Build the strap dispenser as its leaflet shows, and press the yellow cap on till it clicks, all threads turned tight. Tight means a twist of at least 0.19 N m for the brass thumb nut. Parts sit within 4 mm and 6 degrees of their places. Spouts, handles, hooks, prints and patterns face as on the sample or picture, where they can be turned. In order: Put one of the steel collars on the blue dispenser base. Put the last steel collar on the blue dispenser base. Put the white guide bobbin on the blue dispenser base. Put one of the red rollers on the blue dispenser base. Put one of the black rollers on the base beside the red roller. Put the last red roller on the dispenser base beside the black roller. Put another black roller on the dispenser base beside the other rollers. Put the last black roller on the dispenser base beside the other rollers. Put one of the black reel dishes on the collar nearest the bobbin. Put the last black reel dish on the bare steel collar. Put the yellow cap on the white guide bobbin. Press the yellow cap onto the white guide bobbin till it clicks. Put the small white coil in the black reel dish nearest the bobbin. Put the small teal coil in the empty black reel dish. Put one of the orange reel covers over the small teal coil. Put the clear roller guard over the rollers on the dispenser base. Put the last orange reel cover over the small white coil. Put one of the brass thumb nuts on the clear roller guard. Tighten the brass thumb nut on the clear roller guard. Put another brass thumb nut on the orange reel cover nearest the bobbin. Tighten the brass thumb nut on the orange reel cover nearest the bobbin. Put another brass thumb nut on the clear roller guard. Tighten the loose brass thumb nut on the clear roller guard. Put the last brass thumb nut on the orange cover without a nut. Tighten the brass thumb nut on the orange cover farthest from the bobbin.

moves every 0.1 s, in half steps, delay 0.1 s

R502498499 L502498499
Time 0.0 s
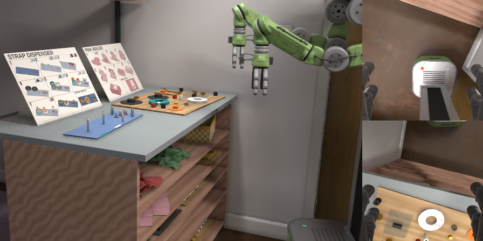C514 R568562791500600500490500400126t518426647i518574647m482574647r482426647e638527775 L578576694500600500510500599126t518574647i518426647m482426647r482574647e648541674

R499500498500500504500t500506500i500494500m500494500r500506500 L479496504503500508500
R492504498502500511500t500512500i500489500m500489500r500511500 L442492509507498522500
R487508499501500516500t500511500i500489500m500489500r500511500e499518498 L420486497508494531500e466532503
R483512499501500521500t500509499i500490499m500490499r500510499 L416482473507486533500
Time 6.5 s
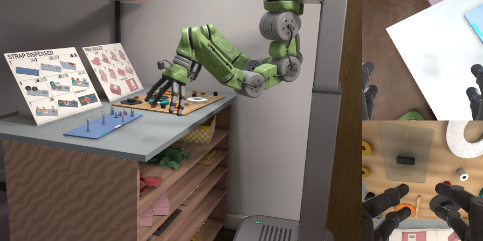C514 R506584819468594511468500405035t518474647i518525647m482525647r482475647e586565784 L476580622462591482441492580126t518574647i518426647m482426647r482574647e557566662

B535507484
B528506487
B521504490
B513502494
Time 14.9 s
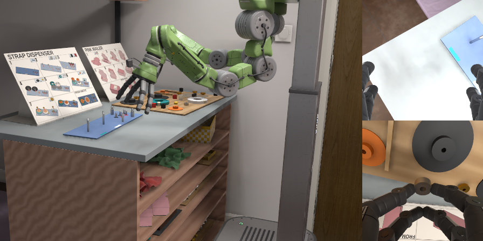C514 R455587816466594503489499401018t518484647i518518646m482506646r482494646e542556781 L455580614462591482442492581126t518574647i518426647m482426647r482574647e536566650

B503549516
B503554518
R502498499 B503557519
B503560519
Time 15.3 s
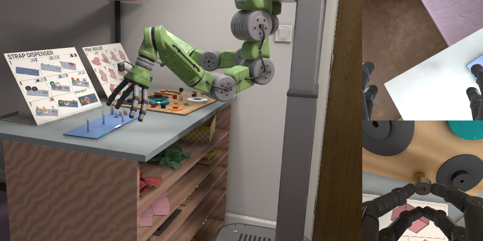C514 R442588787465594501494499400018t518484647i518518646m482506646r482494646e529556757 L451580586463591480438492578126t518574647i518426647m482426647r482574647e530566625

B504562520
B504563521
B503564521
B503563520
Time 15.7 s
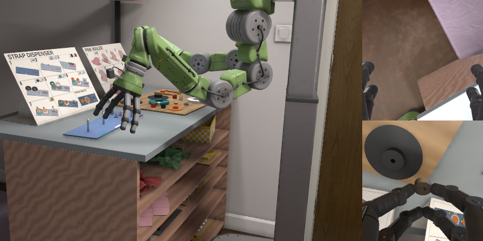C514 R426587751466594499500499400018t518484647i518518646m482506646r482494646e516556726 L449580551464591478433492574126t518574647i518426647m482426647r482574647e525566595

B503561520
B503559520
B503556518
B503552517
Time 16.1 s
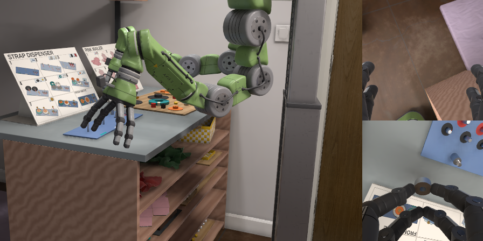C514 R414587716466594497506500400018t518484647i518518646m482506646r482494646e505556697 L448580517466591476429492570126t518574647i518426647m482426647r482574647e522566567

B503547515
B502542514
B502536512
B502529509
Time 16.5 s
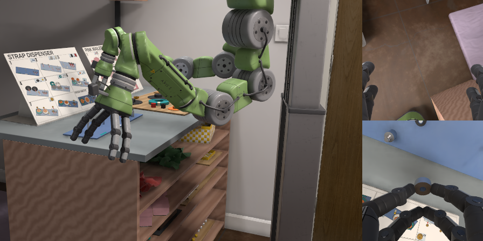C514 R406587688466594496511500401018t518484647i518518646m482506646r482494646e498556675 L450580492467591474426492567126t518574647i518426647m482426647r482574647e521566546

B502522507
R502500506500500500500 B501515505
B500507502
hold
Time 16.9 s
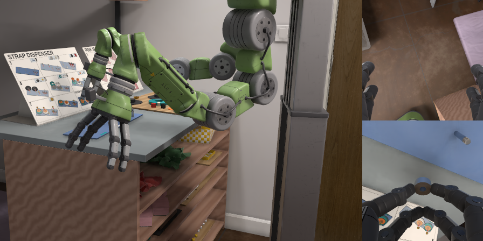C514 R403587677466594496513500401018t518484647i518518646m482506646r482494646e496556667 L450580481467591474425492565126t518574647i518426647m482426647r482574647e521566538

hold
hold
hold
hold
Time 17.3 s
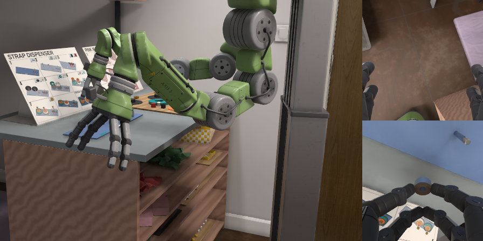C514 R404587678466594495513500401018t518484647i518518646m482506646r482494646e496556667 L451580482467591473425492565126t518574647i518426647m482426647r482574647e521566538

R502498496
hold
hold
R504498500
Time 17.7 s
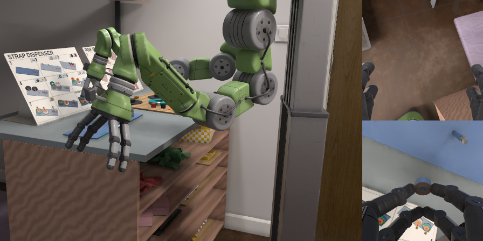C514 R404587677466594496513500401018t518484647i518518646m482506646r482494646e496556667 L450580481467591474425492565126t518574647i518426647m482426647r482574647e521566538

R504498483
R507498462500498500500
R510498434500496500500
R515500412500494500500
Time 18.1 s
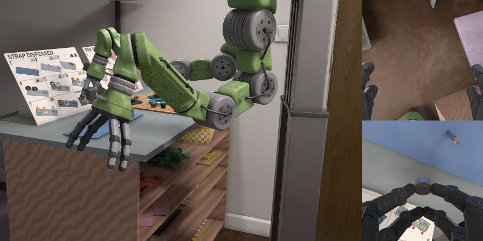C514 R404587671466594495514500401018t518484647i518518646m482506646r482494646e497557663 L450580481467591474425492565126t518574647i518426647m482426647r482574647e521566538

R517498399500494500500
R517500399500494500500
R514498406
R514502418499496498500
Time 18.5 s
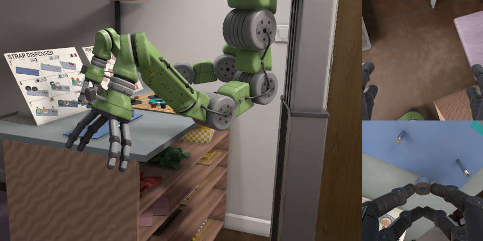C514 R407587649466594494518500402018t518484647i518518646m482506646r482494646e499559654 L450580481467591474425492565126t518574647i518426647m482426647r482574647e521566538

R511506439497496499500
R508512460498496501500
R506516480
R503518493
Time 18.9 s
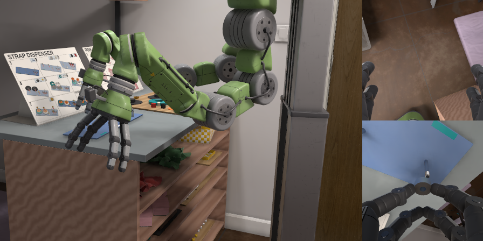C514 R408590636466594493520500402018t518484647i518518646m482506646r482494646e500561650 L450580481467591474425492565126t518574647i518426647m482426647r482574647e521566538

R503514501
hold
hold
hold
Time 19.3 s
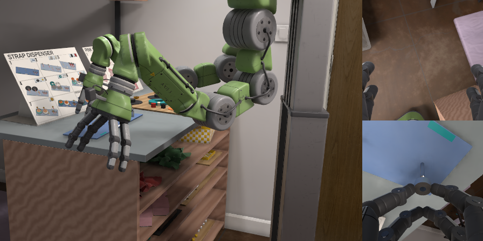C514 R408592636466594493520500402018t518484647i518518646m482506646r482494646e501562650 L450580481467591474425492565126t518574647i518426647m482426647r482574647e521566538

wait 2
R504500502
R504504502
R502506503
R501508502
R503508501
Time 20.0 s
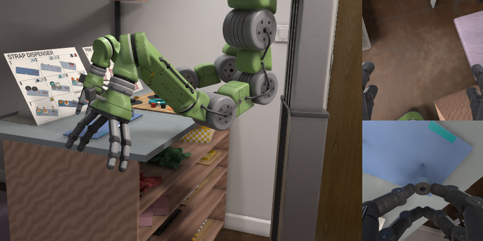C514 R408593636466594493520500402018t518484647i518518646m482506646r482494646e501563650 L450580481467591474425492565126t518574647i518426647m482426647r482574647e521566538

R503508501
R501510502
R501510502
R504508502
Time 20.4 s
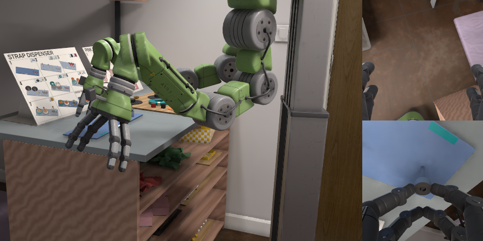C514 R408596636466594493520500402018t518484647i518518646m482506646r482494646e501564650 L450580481467591474425492565126t518574647i518426647m482426647r482574647e521566538

R504508502
R501508502
R501508502
R503510501
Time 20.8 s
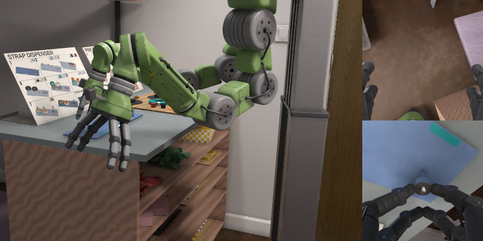C514 R408598636466594493520500402018t518484647i518518646m482506646r482494646e502565650 L450580481467591474425492565126t518574647i518426647m482426647r482574647e521566538

R504510502
R501508502
R501508502
R503508501
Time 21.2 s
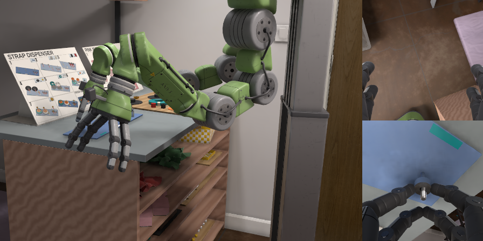C514 R408600636466594493520500402018t518484647i518518646m482506646r482494646e502566650 L450580481467591474425492565126t518574647i518426647m482426647r482574647e521566538

R504510502
R502510503
R502510503
R503510501
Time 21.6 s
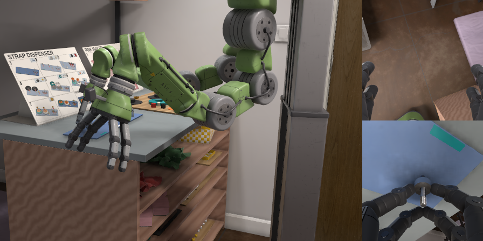C514 R408603636466594493520500402018t518484647i518518646m482506646r482494646e503567650 L450580481467591474425492565126t518574647i518426647m482426647r482574647e521566538

R503510501
R501508502
R501508502
R503508501t500504499i500495499m500495498r500505498
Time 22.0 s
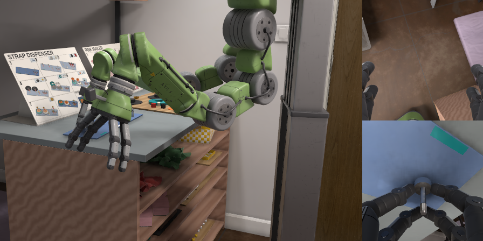C514 R408605636466594493520500402018t518484647i518518646m482506646r482494646e503567650 L450580481467591474425492565126t518574647i518426647m482426647r482574647e521566538

R504504502t500499500i500499500m500499500r500501500
Ri500501500m500501500r500499500
R503500501t500498500i500502500m500501500r500498500
Rt500498500i500502500m500502500
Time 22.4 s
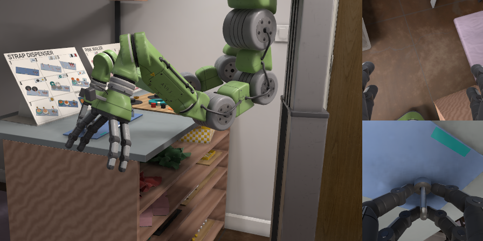C514 R408606636466594493520500402021t518482647i518519646m482507647r482493647e504568650 L450580481467591474425492565126t518574647i518426647m482426647r482574647e521566538

Rt500497500i500503500m500503500r500497500
Rt500491500i500508500m500513500r500487500
Rt500488500i500509500m500516500r500483500
Rt500489499i500506500m500514500
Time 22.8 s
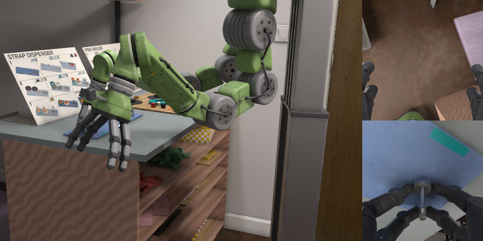C514 R409606636466594493520500402032t518476647i518525646m482514646r482485646e504568650 L450580481467591474425492565126t518574647i518426647m482426647r482574647e521566538

Rt500493499i500501500
R501488502t500499500
R501470502t500505500
R505444504500502500500t500506501i500499500
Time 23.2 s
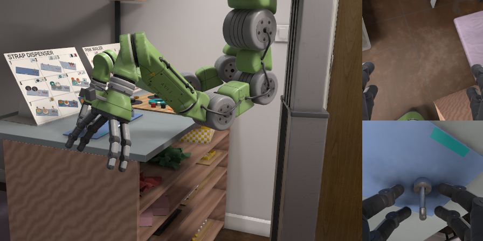C514 R408605636466594493520500402043t518468646i518528646m482525646r482475646e503567650 L450580481467591474425492565126t518574647i518426647m482426647r482574647e521566538

R507416507i500498500
R520418528500508500500t500502500
R540446560500520500500t500501500
R555476583499528498500
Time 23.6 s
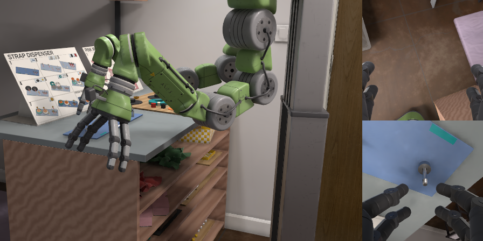C514 R411589640466594494515500401036t518474647i518526646m482525647r482475646e504563652 L450580481467591474425492565126t518574647i518426647m482426647r482574647e521566538

R561494592499532498500
R562504593502532499500
R562506593502532499500
R564506592501532497500
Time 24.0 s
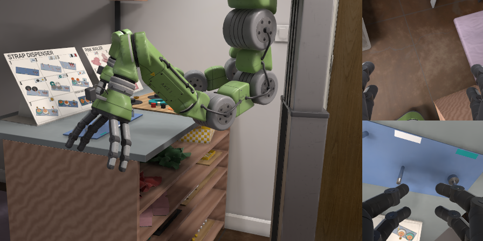C514 R425588660465594502492499400035t518474647i518526646m482525646r482475646e515568658 L451580481467591474425492565126t518574647i518426647m482426647r482574647e521566538

R564506592501532497500e547510525
R562506593502532499500e546508520 Le501500502
R564506592502532499500e543508520 Le500502500
R564508592500532500500
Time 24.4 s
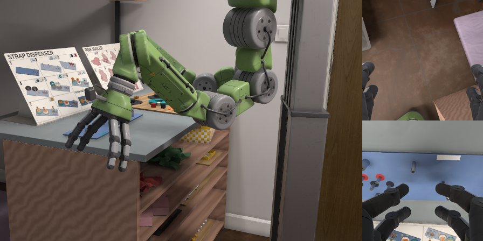C514 R438589679467594510469499405035t518474647i518526646m482525646r482475646e525570662 L450580481467591474425492565126t518574647i518426647m482426647r482574647e521566538

R564506592500532500500
R564506592501532497500
R564506592501532497500
R562506591502532499500
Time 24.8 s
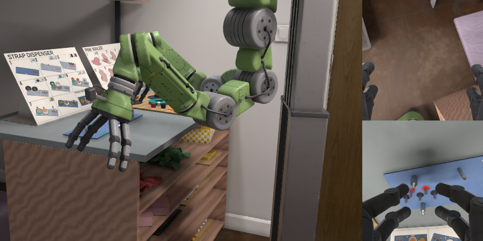C514 R452590699470594517447499415035t518474647i518526646m482525646r482475646e533572666 L450580481467591474425492565126t518574647i518426647m482426647r482574647e521566538

R564504590502532499500
R565504591502532499500
R564504590502532499500
R564506590502532499500
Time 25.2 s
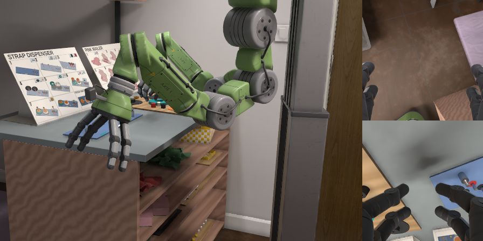C514 R467591719475594524429499430035t518474647i518526646m482525646r482475646e537574669 L450580481467591474425492565126t518574647i518426647m482426647r482574647e521566538

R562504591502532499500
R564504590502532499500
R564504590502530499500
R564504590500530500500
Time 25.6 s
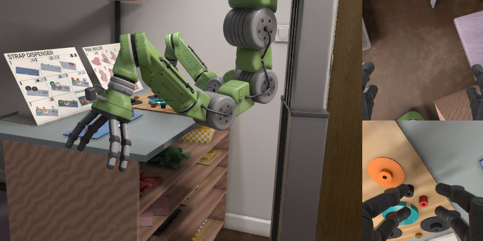C514 R481592738482594529414499449035t518474647i518526646m482525646r482475646e538574674 L450580481467591474425492565126t518574647i518426647m482426647r482574647e521566538

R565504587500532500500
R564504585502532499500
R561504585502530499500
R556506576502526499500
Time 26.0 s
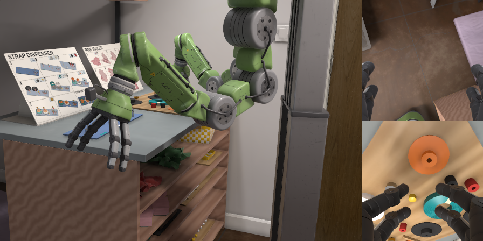C514 R495594758489594532404499470035t518474647i518526646m482525646r482475646e538573683 L450580481467591474425492565126t518574647i518426647m482426647r482574647e521566538

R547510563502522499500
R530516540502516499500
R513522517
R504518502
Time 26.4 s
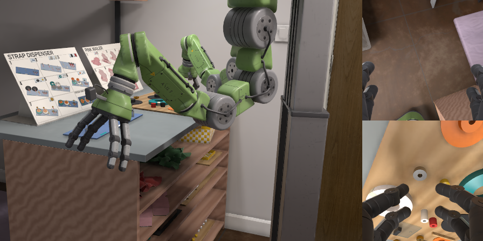C514 R504597769495594533401500484035t518474647i518526646m482525646r482475646e539574687 L451580481467591474425492565126t518574647i518426647m482426647r482574647e521566538

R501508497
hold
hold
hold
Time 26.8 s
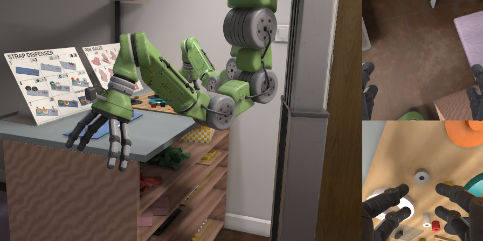C514 R504599769495594534401500484035t518474647i518526646m482525646r482475646e539574687 L450580481467591474425492565126t518574647i518426647m482426647r482574647e521566538

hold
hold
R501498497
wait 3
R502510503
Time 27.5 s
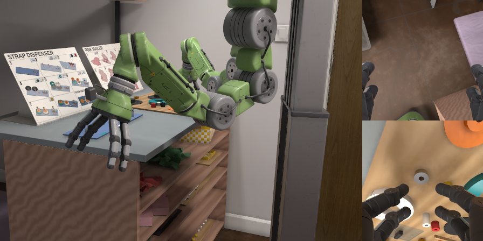C514 R504599769495594534401500484035t518474647i518526646m482525646r482475646e539574687 L450580481467591474425492565126t518574647i518426647m482426647r482574647e521566538

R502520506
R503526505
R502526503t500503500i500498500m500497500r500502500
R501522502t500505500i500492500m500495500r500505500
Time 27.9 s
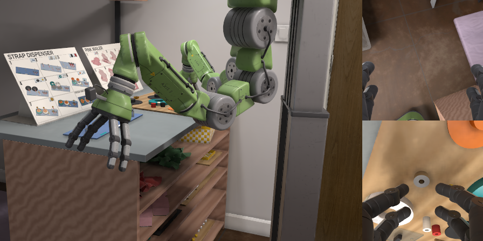C514 R504603770495594534401500484035t518474647i518525646m482525646r482475646e539576686 L450580481467591474425492565126t518574647i518426647m482426647r482574647e521566538

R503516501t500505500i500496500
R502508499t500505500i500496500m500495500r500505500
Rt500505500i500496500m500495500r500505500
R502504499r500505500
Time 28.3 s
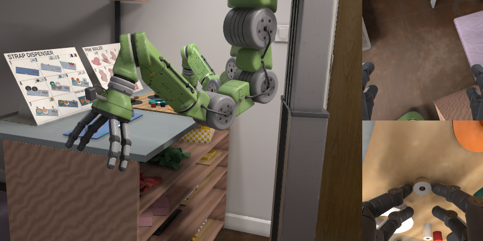C514 R504606770495594534401500484024t518480647i518520646m482520647r482480646e540577686 L451580481467591474425492565126t518574647i518426647m482426647r482574647e521566538

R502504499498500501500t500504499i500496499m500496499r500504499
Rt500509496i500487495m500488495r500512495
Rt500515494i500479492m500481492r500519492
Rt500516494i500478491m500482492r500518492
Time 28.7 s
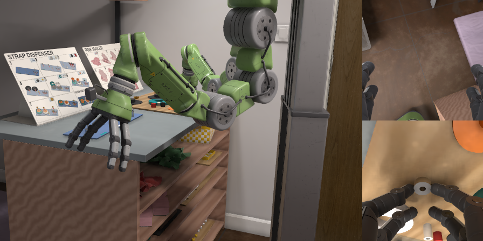C514 R504606770495594534401500484018t518483646i518517646m482510644r482490644e540577686 L450580481467591474425492565126t518574647i518426647m482426647r482574647e521566538

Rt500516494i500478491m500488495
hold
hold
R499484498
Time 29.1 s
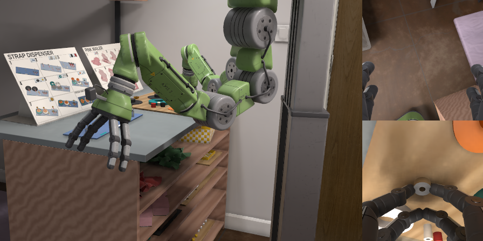C514 R504606770495594534401500484017t518483646i518516646m482505642r482494642e540577686 L451580481467591474425492565126t518574647i518426647m482426647r482574647e521566538

R496466493501498502500
R481452474501492502500t501511496i500485495m500496499r500504499
R463450450500484500500t501507498i500491498m500501501r500498502
R448464433500476500500t500508497i500489496r500500501
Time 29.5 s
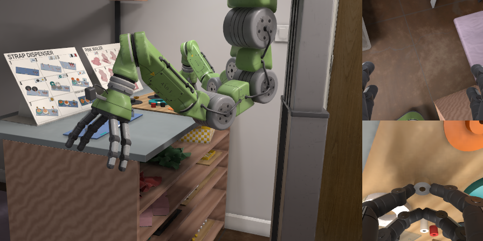C514 R501599766493594534402500480017t518483646i518517646m482506643r482494643e538575685 L450580481467591473425492565126t518574647i518426647m482426647r482574647e521566538

R440482424500472500500t500510496i500486495m500497498r500503498
R437492419498472501500t500512496i500484494m500494497r500506497
R437494419498472501500t500513495i500482493m500492496r500508496
R437492419498472501500t500515494i500479492m500491496r500509496
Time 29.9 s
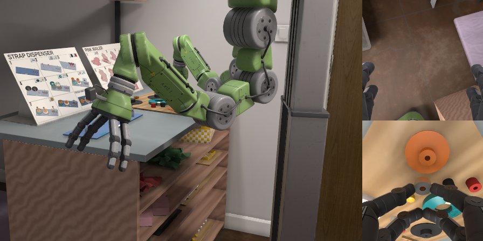C514 R487595750486594532408500461017t519484647i518517646m482506643r482494643e537575677 L450580481467591474425492565126t518574647i518426647m482426647r482574647e521566538

R437492419500472500500t500516493i500477490m500489494r500511494
R438492421500472500500
R440492420497472499500t500511496i500484494m500496498r500504498
R437492419498472501500t500513495i500482493m500494498r500506498
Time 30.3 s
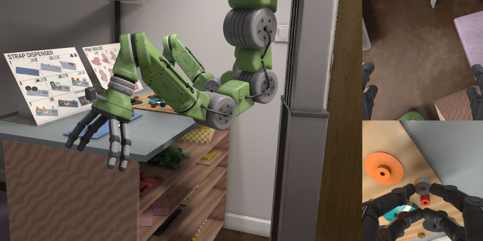C514 R472593732480594529418500442017t519484646i518517646m482505642r482494642e534575672 L450580481467591474425492565126t518574647i518426647m482426647r482574647e521566538

R438492421498472501500t500514494i500480491m500491496r500509496
R438492421498472501500t500516493i500478490m500489495r500511495
R440492420498472501500
R440492420498472501500t500515494i500480492m500491496r500509496
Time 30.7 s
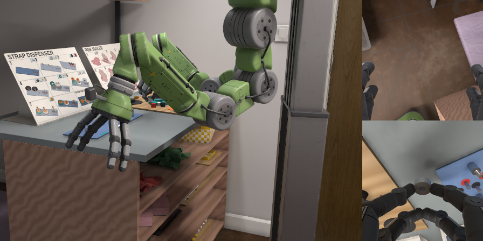C514 R457592715475594523432500426017t518484647i518517646m482505643r482494643e530574669 L450580481467591474425492565126t518574647i518426647m482426647r482574647e521566538

R438490421498472501500t500516493i500478491m500489495r500511495
R440492420498472501500
R440492420499472503500i500478490
R440492420499472503500
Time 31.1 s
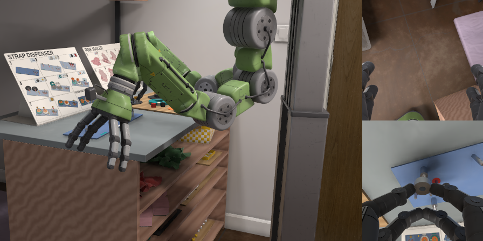C514 R443590697471594517449500414017t518484647i518517646m482505643r482494643e523572666 L450580481467591474425492565126t518574647i518426647m482426647r482574647e521566538

R440490420498472501500
R440490420498472501500
R441490422498472501500
R448492429500474500500
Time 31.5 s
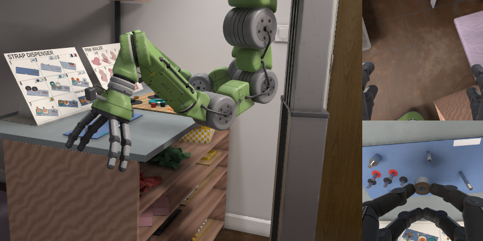C514 R428589679468594510469500405017t518484647i518517646m482505643r482494643e513568662 L450580481467591474425492565126t518574647i518426647m482426647r482574647e521566538

R454494439499476503500
R465502453499482503500
R478510469498488501500
R490516485
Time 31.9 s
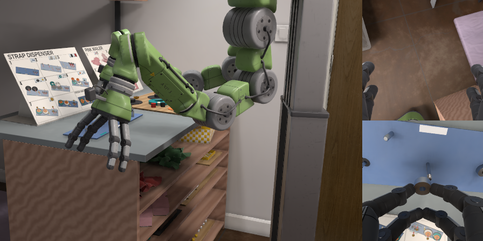C514 R418589666467594505484500401017t518484647i518517646m482505643r482494643e507567659 L450580481467591474425492565126t518574647i518426647m482426647r482574647e521566538

R499518498t500511495i500485494m500496498r500504498
R502512503t500507497i500491497m500501500r500499500
R502502503
hold
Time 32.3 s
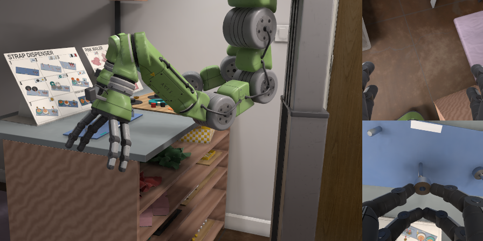C514 R417592665466594504485499401018t518483646i518517646m482507643r482493643e508568659 L450580481467591474425492565126t518574647i518426647m482426647r482574647e521566538

hold
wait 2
R503498505
hold
hold
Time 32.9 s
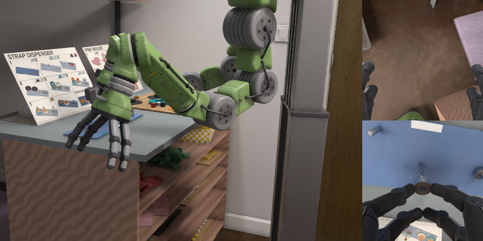C514 R418592665466594504485499401018t518483646i518517646m482507643r482492643e508568659 L450580481467591474425492565126t518574647i518426647m482426647r482574647e521566538

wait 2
R503500501
hold
R503502501
R502506503
